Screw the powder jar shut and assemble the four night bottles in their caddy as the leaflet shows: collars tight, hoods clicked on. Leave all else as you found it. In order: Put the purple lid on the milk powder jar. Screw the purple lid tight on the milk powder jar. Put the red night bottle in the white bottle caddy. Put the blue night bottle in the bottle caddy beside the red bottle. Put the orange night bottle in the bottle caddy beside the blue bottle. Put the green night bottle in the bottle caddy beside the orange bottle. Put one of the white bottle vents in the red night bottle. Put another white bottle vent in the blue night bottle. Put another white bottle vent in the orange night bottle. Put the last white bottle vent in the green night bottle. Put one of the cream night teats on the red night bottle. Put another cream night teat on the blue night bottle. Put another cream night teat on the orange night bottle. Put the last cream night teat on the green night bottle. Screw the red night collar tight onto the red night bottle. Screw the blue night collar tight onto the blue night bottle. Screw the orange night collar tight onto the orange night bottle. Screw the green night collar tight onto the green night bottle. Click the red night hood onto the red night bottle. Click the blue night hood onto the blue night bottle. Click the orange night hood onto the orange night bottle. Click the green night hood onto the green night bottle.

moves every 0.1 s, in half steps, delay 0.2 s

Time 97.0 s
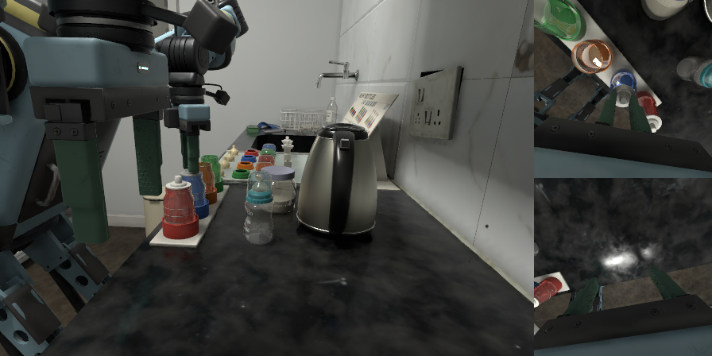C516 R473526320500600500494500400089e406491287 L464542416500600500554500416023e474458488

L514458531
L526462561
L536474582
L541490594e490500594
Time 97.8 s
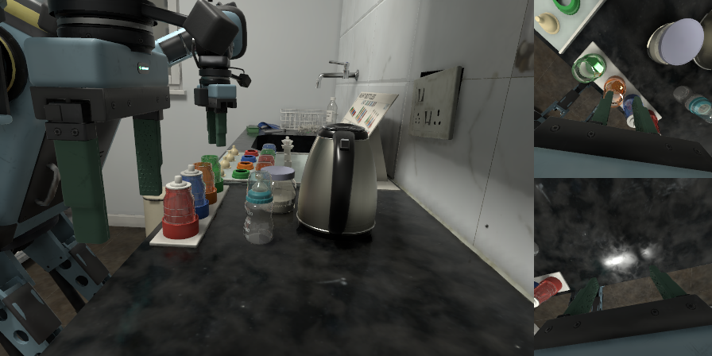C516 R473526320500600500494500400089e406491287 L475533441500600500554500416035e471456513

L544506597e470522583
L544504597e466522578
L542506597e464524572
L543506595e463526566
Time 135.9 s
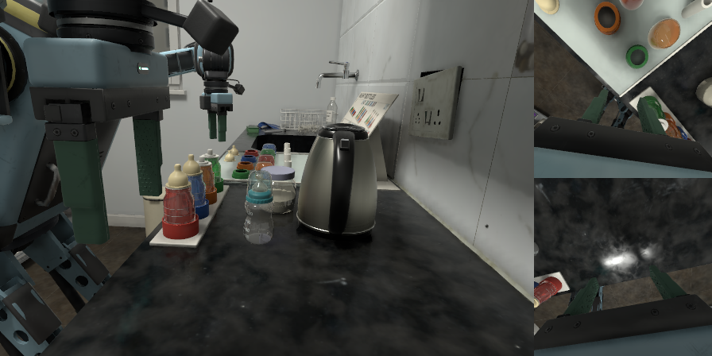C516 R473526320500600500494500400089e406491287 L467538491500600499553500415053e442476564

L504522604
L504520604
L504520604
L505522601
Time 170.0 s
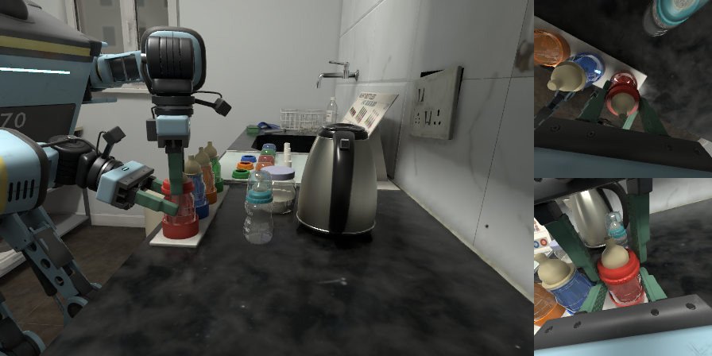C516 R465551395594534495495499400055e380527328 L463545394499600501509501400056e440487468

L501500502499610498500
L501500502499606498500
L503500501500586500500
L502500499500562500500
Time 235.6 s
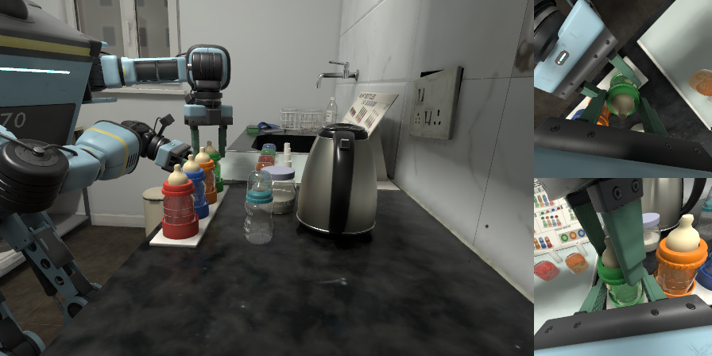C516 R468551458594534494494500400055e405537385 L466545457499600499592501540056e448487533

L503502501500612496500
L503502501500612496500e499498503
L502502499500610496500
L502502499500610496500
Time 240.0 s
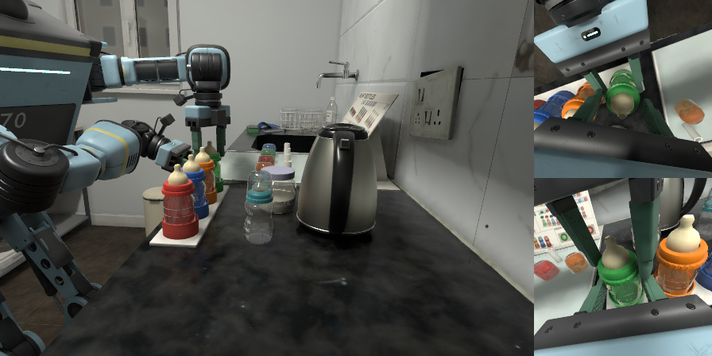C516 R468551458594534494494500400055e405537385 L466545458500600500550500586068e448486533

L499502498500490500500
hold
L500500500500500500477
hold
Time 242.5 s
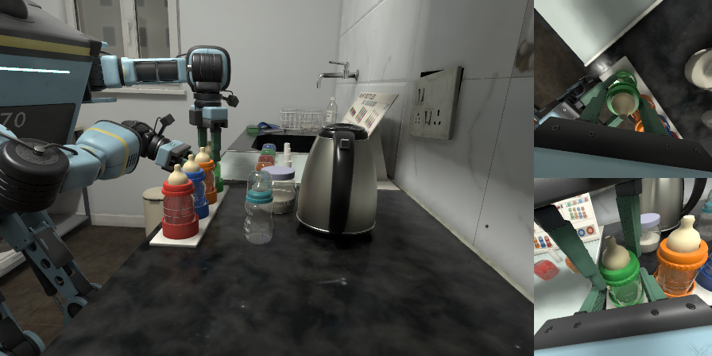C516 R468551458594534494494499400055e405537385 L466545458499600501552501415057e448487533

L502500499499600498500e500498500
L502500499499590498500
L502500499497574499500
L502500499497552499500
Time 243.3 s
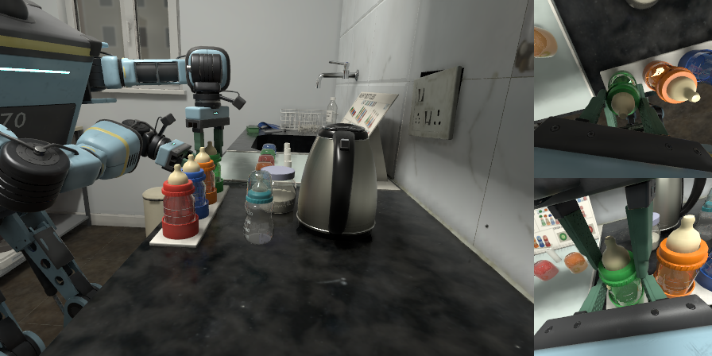C516 R469551458593535493493500400055e405537385 L466546458500600501445501416057e448489533

R498500501 L500500500498528501500
L500498500500522500500
L500498500500514500500
L500500500500510500500
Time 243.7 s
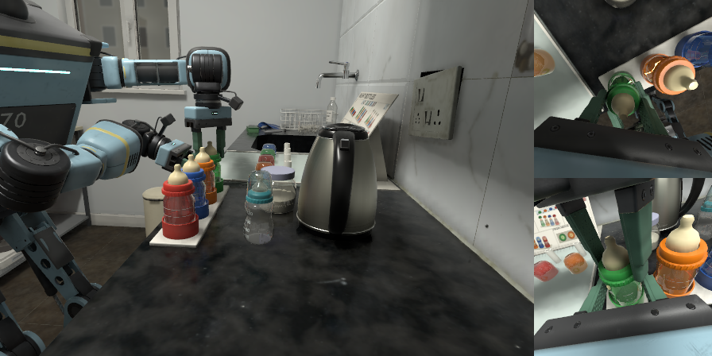C516 R469551458594535493492500400055e405537386 L466546457500600500430500429057e448489533

L501500502500510500500
L501500502500512500500
L501500502502512499500
L499500503502514499500
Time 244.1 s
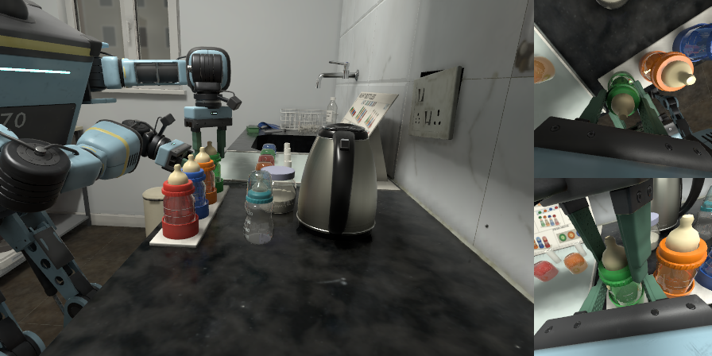C516 R468551458594535493492500400055e405537386 L466546457500600500425500434056e448489533

R500500500500500500500 L500500500500498500500
hold
hold
hold
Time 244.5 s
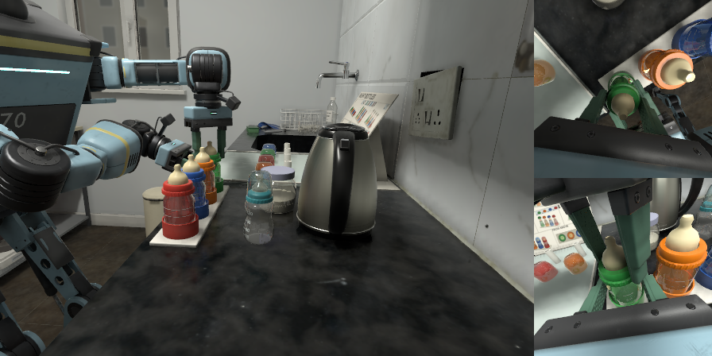C516 R468551458594535492492500400055e405537386 L466546457500600500424500435056e448489533

hold
R500500500500500500517 L500500500500498500512
hold
hold
hold
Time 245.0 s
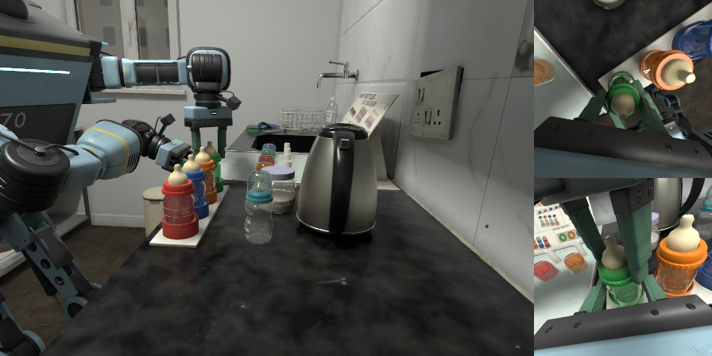C516 R468551458594535493493500400062e405537386 L466546457500600500424500435066e448489533

hold
hold
R481494501 L500480500
R462486502 L501454502500496500500
R445478502 L503430507498476501500
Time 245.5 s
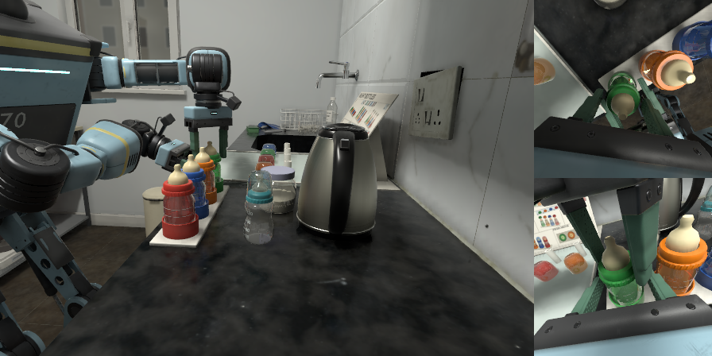C516 R468551458594535493492500400072e405537386 L466546457500600500424500435068e448489533

R439476498e499502498 L510420520498454501507
R453482467e498498468 L526436546500440500500
R473488431e493500434 L542464569500434500500
R485494407e487498411 L551498581501438502500
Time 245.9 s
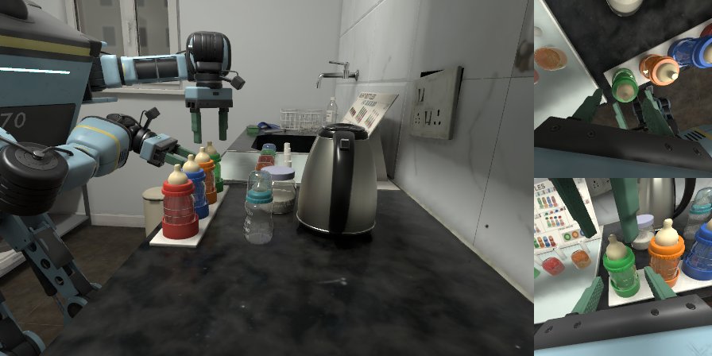C516 R458547458594535493493500400072e404539385 L467532459500600499437499422075e447484535

R491494400e479496403 L553524587501446502500
R492494398e472492401 L551536587500452500500
R490496399e467488399 L551540587500454500500
R490494399e460482402 L551540587500454500500
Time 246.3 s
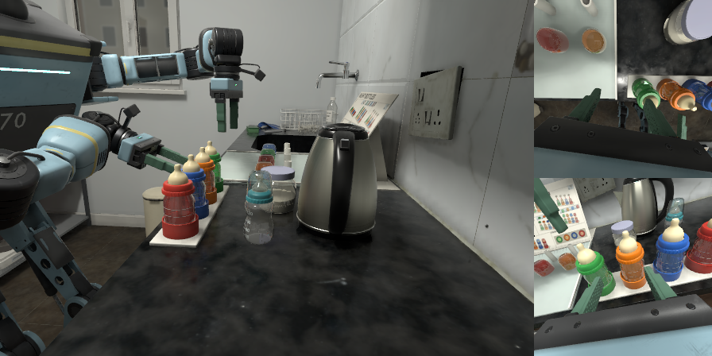C516 R453545440593535493493500400072e401538368 L478530476500600499479499402075e443483545

R490494399e451478403 L551540587500454500500
R490494399e445474403 L551540585500454500500
R490496399e438470406 L550540584500454500500
R490496399e428466410 L548538580500456500500
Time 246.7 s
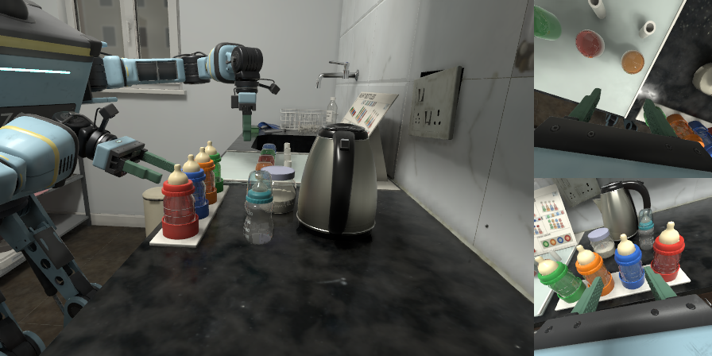C516 R451544418593535493492500400072e392534345 L489539495500600499514499401075e439487554

R490494399e420462415 L543532571500462500500
R490494399e414456422 L533526556502470499500
R489494401e410452430 L523518536501480497500
R490494407e414454444 L511508517499490498500
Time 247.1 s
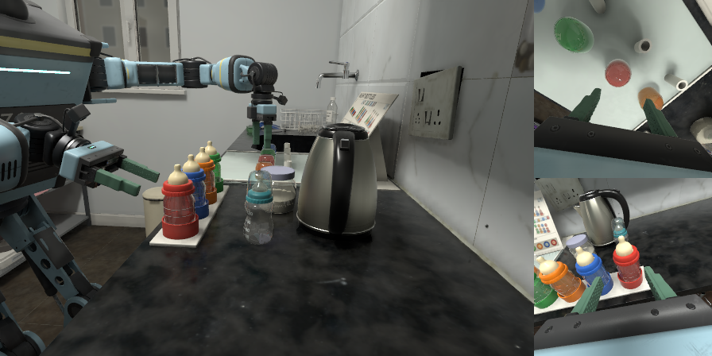C516 R449543396593535493492500400072e376527325 L500547512499600499546500411075e437491558

R491496417e421460458
R495496438e442466471
R497500458
R498500479
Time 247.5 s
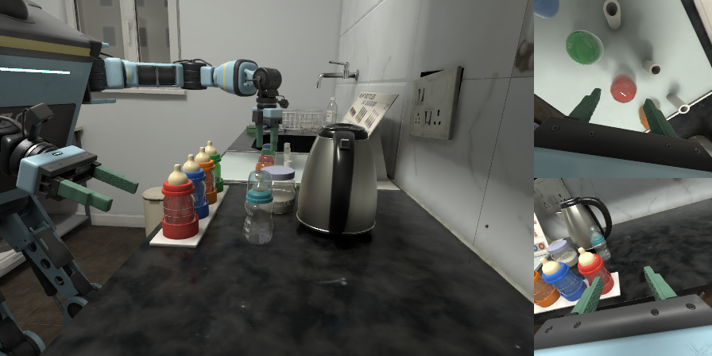C516 R447542376593535493492500400072e357517312 L503549517500600499554499416075e436492558

R500500494
hold
hold
hold
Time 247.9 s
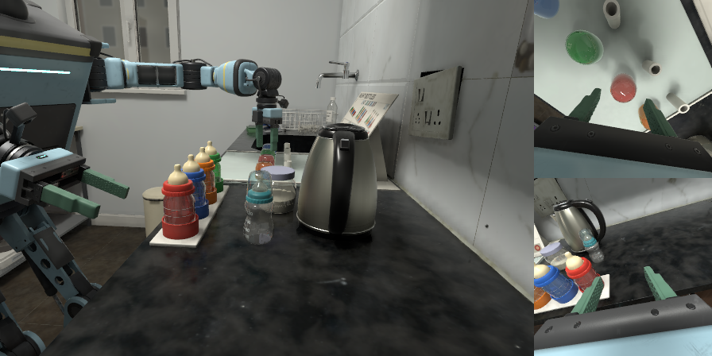C516 R446542370593535493492500400072e352514310 L503549517500600499554499416075e436492558

L502520499
L501540497503500501500
L501554497
L502556499
L500548500
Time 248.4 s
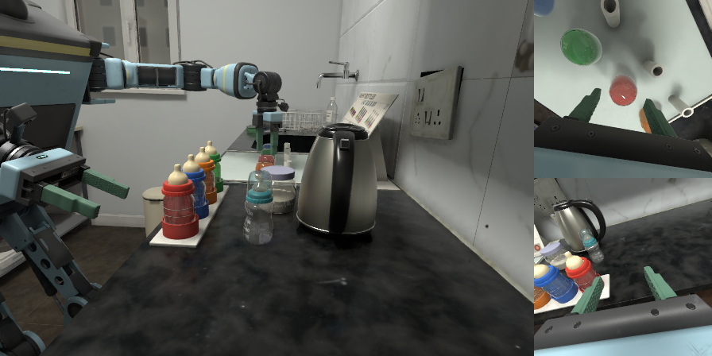C516 R446542370593535493492500400072e352514310 L503554517500600500554500416075e437493558

L500532500
L500516500
hold
hold
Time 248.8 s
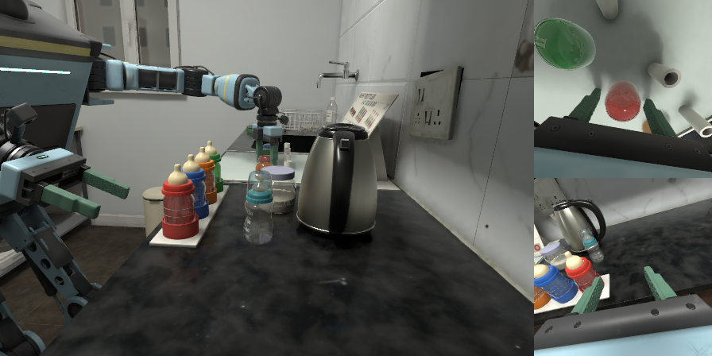C516 R446542370593535493492500400072e352514310 L503564517500600500554501416075e437497557

L500500500499500498470
hold
hold
hold
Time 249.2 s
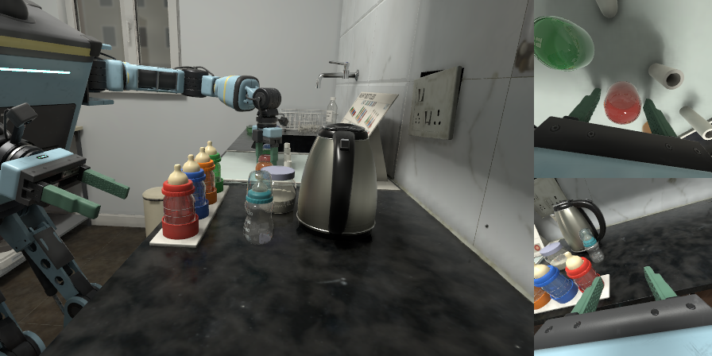C516 R446542370593535493492500400072e352514310 L503564517500600500554500416068e437497557

hold
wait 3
L500478500
L499454496
L492434480e502468499
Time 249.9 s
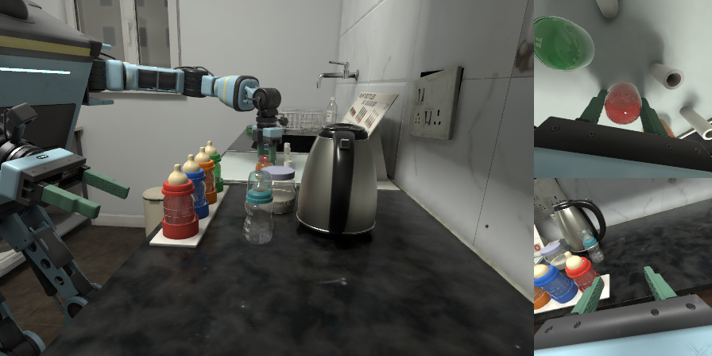C516 R446542370593535493492500400072e352514310 L503564517500600500554500416056e437497557

L486426458
L479430435
L474444418
L472458406
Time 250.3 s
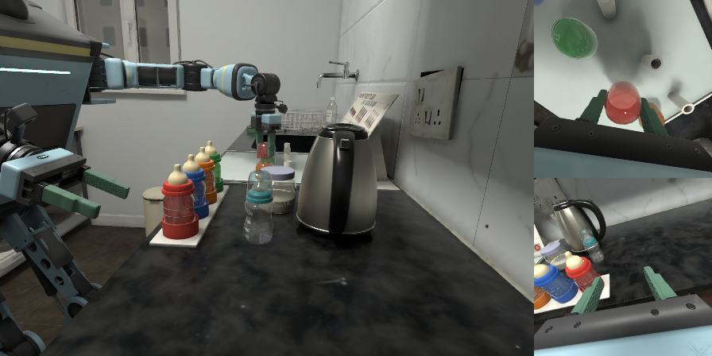C516 R446542370593535493492500400072e352514310 L501551512501600500554500416056e437492557

L468466401
L467472399
L467474399e523480448
L467474399499500503500
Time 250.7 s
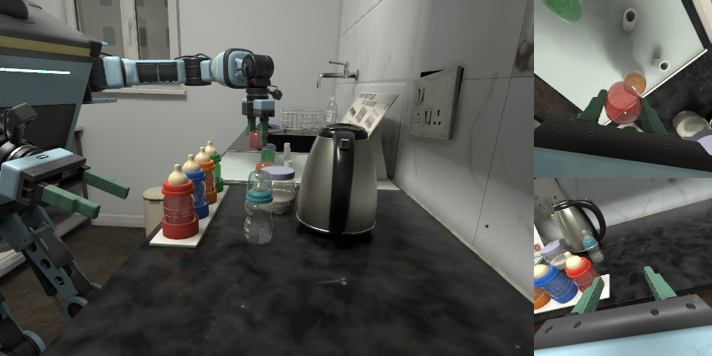C516 R446542370593535493492500400072e352514310 L495541493501600501554500416056e442488549

L469472398
L470476400
L470474400
L467472399
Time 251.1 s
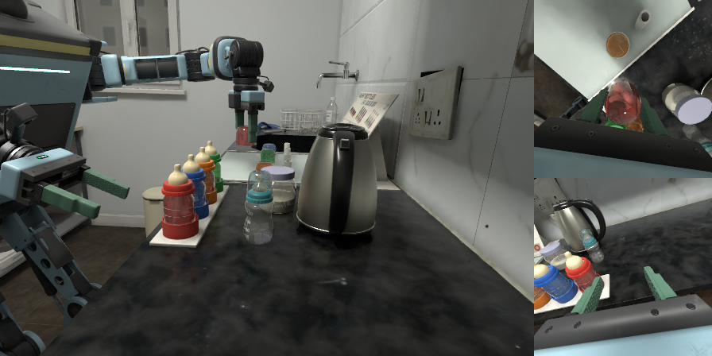C516 R446542370593535493492500400072e352514310 L488535471500600500554501416056e447484536

L467472399
L468474401e505478421
L468474401e501478416
L467472399e496480412
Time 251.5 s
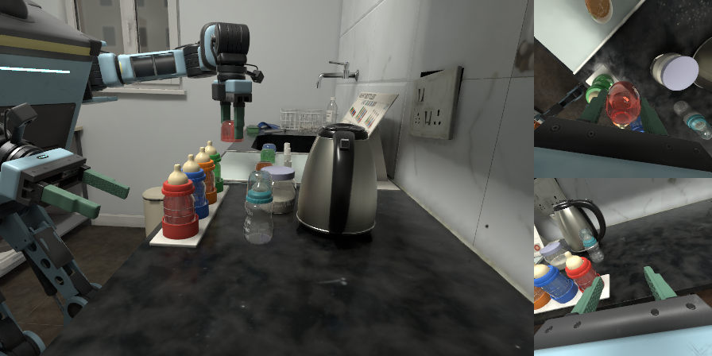C516 R446542370593535493492500400072e352514310 L481529449500600501554501416056e450481519

L469472398
L470474400
L468476401
L467480399497502499500
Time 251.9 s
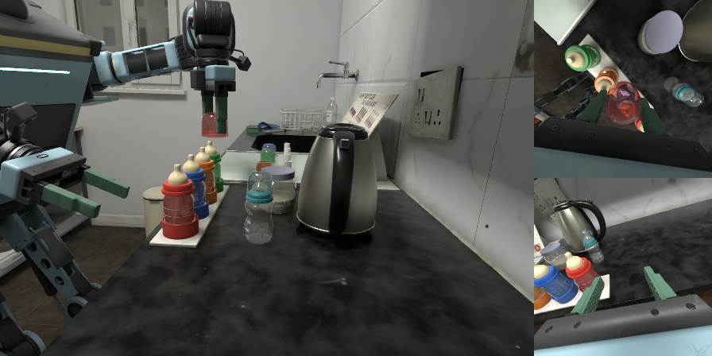C516 R446541370593535493492500400072e352514310 L473523427500600501554501416056e449476500

L468490401
L474514411
L479538429
L488546458
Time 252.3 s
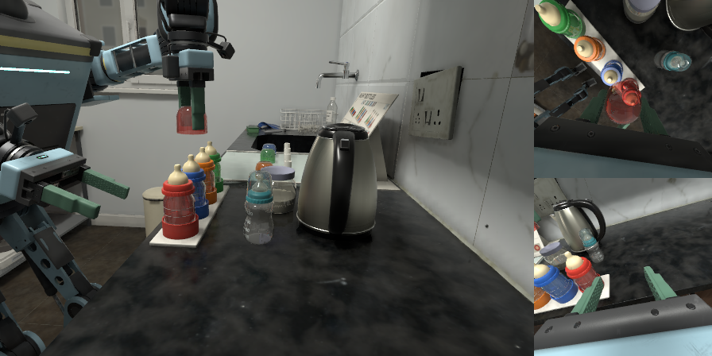C516 R446542370593535493492500400072e352514310 L466519405500600500553500415056e443475478

L495538483
R500500500499500498500 L499522498
R500500500 L500508500
hold
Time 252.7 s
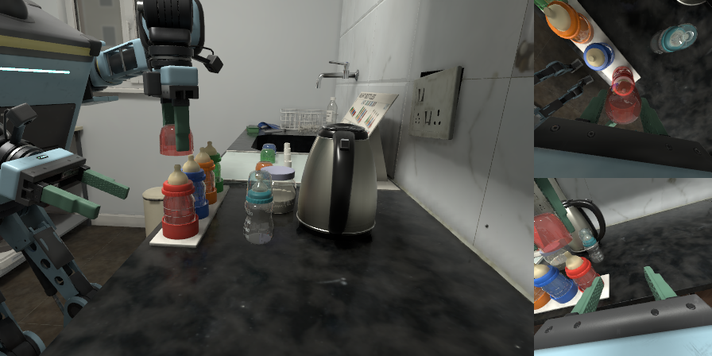C516 R446542370593535493492500400072e352514310 L463527394500600500553500415056e439479468

hold
L502518499
L502536499
L500546500
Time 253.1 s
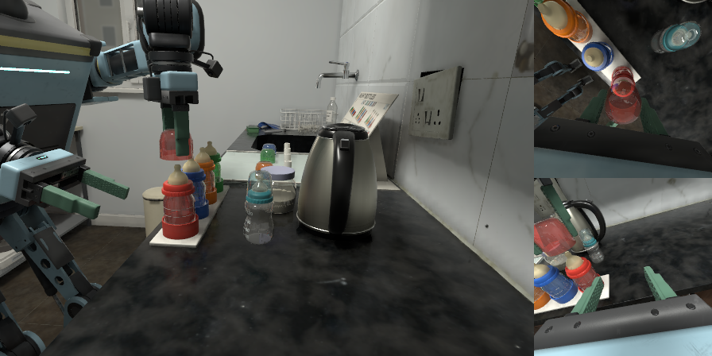C516 R446542370594534493492500400072e352514310 L463528394500600500553500415056e439480468

L500544500
L500536500
L500526500
L500522500
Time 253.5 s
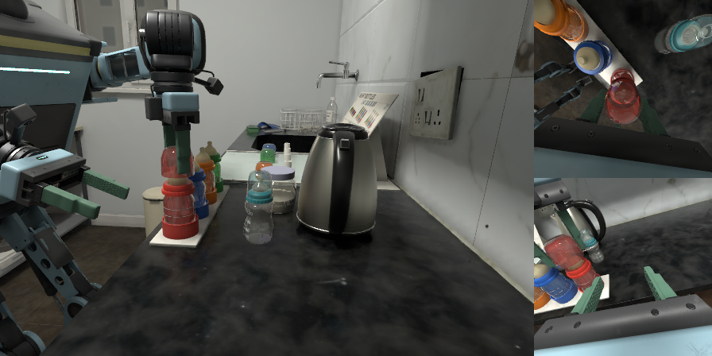C516 R446542370594534493492500400072e352514310 L463537394500600500553500415056e440484468

L500524500
L500522500
L500524500
L501524502503500501500
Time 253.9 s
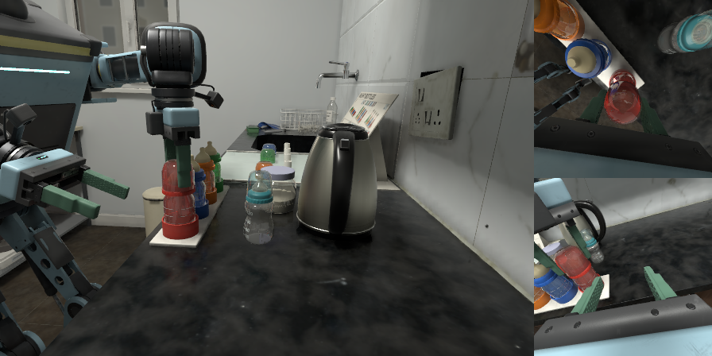C516 R446542370594534493492500400072e352514310 L463542394500600499553499415056e440487469

L501524502
hold
L501524502501500502500
L501522502
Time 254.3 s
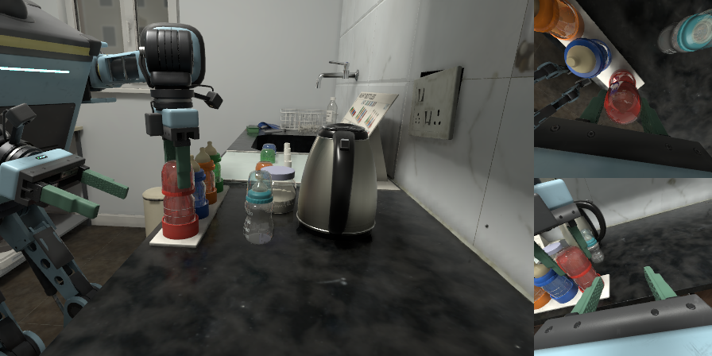C516 R446542370594534493492500400072e352514310 L463543394501600500553499415056e440487468

L501514502
L501504502501500502510
hold
L500502500
hold
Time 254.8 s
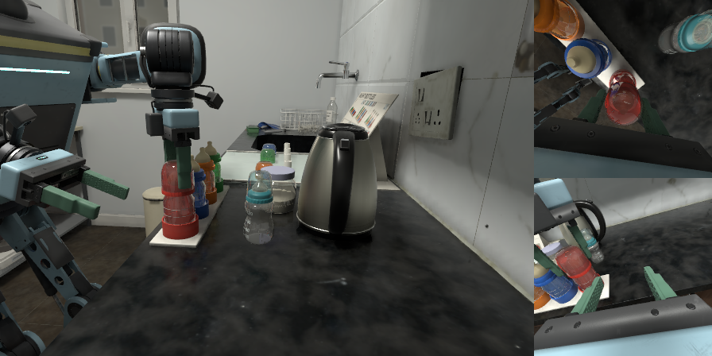C516 R446542370594534493492500400072e352514310 L463543394500600500553500415066e440487468

hold
hold
hold
L500478500
L500454500
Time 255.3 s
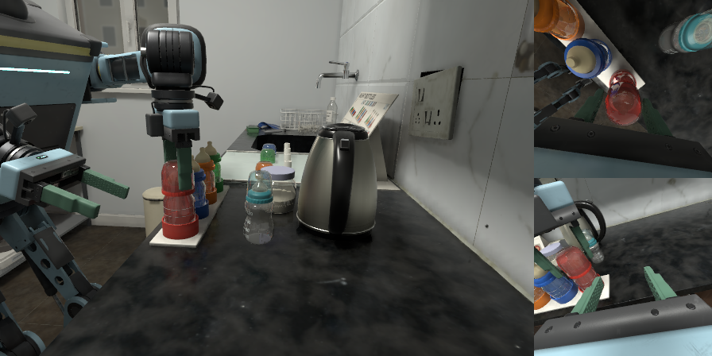C516 R446542370594534493492500400072e352514310 L463543394500600500553500415066e440487468

L501428504
L503416512500500500509
L511426545
L518452579
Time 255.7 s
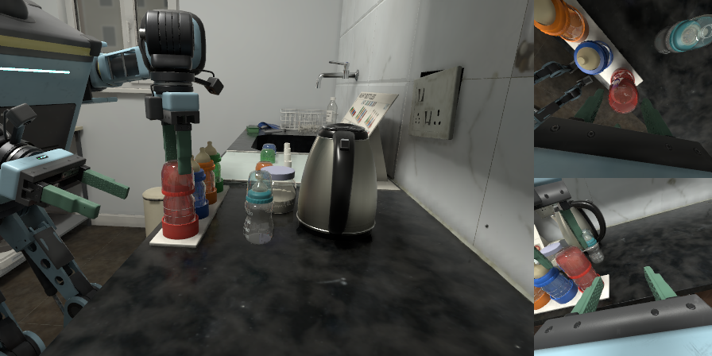C516 R446542370594534493492500400072e352514310 L463534394500600500553500415066e440483468

L524480600
L524502606e535494607
L524514606
L524518606
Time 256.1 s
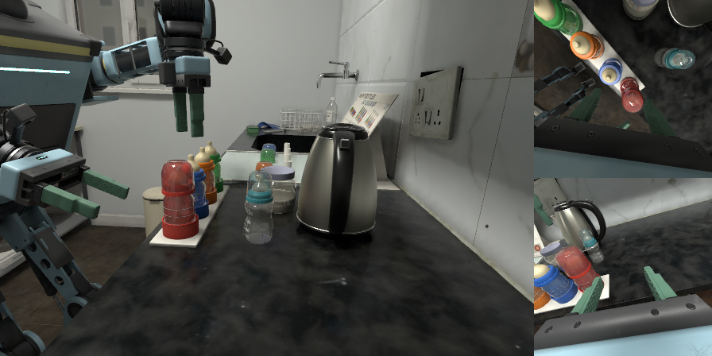C516 R446542370594534493492500400072e352514310 L467522409500600500553500415075e445476483

L524520606
L524520606
L524518606
L526518604
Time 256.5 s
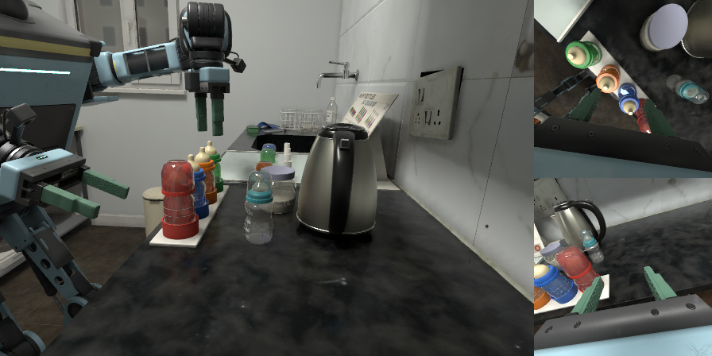C516 R446542370594534493492500400072e352514310 L472525432500600500553500415075e450478507

L526518604
L524520606e482510586
L524518606e477510584
L524518605e474508577
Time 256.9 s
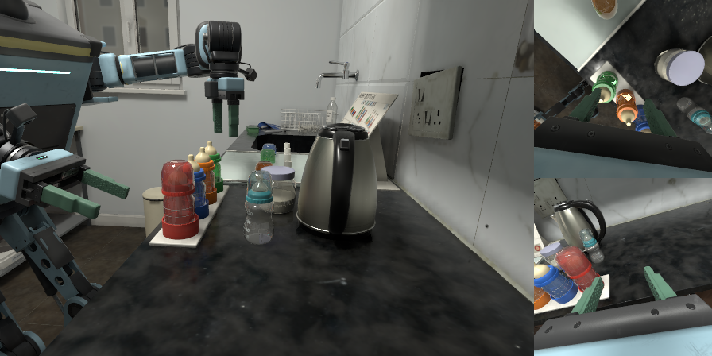C516 R446542370594534493492500400072e352514310 L478529455500600500553500415075e449481527

L524518605
L526518606502500499500
L526520606
L524518605
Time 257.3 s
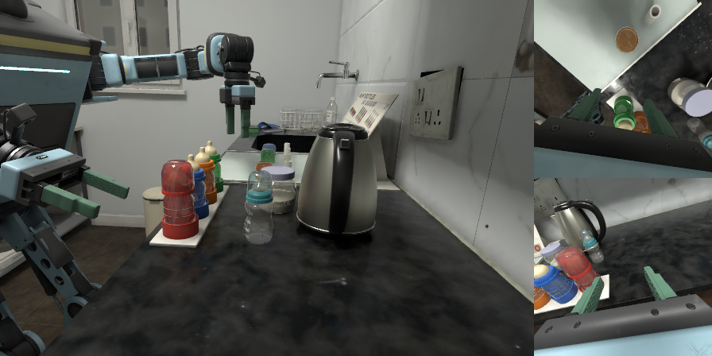C516 R446542370594534493492500400072e352514310 L483533478500600499553500415075e443483545

L524518605
L526518606
L526516606
L526518604
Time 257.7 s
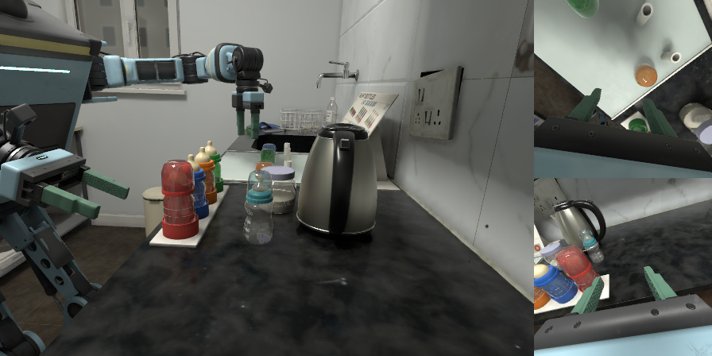C516 R446542370594534493492500400072e352514310 L489537502500600500553500415075e436487558

L524518605
L524518605e476502527
L524518606e482500520
L524516606
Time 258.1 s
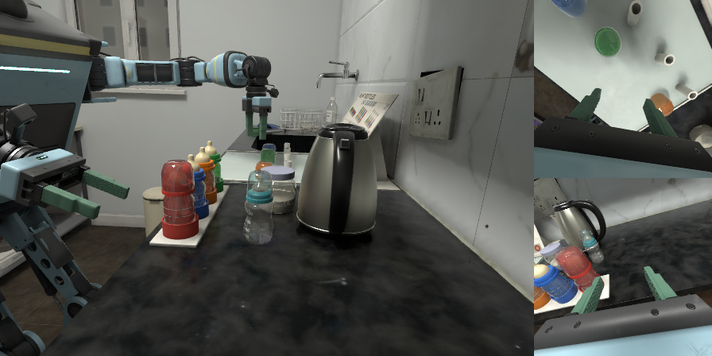C516 R446542370594534493492500400072e352514310 L494541525500600500553500415075e429490567

L526518604
L526518604502500499500
L523518598
L520514589
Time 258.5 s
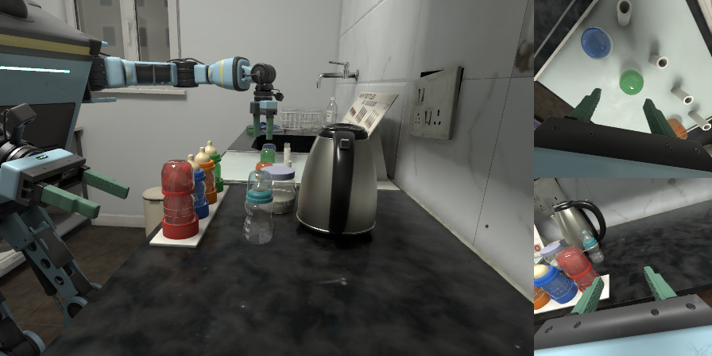C516 R446542370594534493492500400072e352514310 L500545548500600499553499415075e426491570

L515512567
L511508545
L506504521
hold
